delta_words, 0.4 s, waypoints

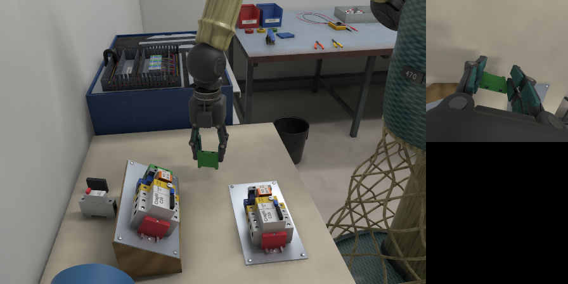R -21 483 701, 0 100 0, 98 0 -18, 50. Base. Camera 553, -1 55 84, 100 2 0

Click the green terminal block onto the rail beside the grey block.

R right 88 up 2 near 71 ccw 13 close 11 B500500500
